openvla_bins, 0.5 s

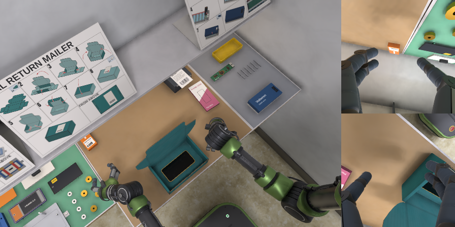R 190 106 1198, 0 37 93, -20 91 -36, 96, tips 0 -57 146, 12 56 147, -12 56 147. L -294 265 1147, -41 -31 86, -76 64 -13, 69, tips 0 43 146, 12 -43 147, -12 -43 147. Base. Camera 2052, -4 -41 -91

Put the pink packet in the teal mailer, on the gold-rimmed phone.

182 95 161 136 153 235 196 128 128 128 128 128 128 128 128 128 128 128 128 128 128 128 139 128 128 128 128 128 128 128 128 128 128 128 128
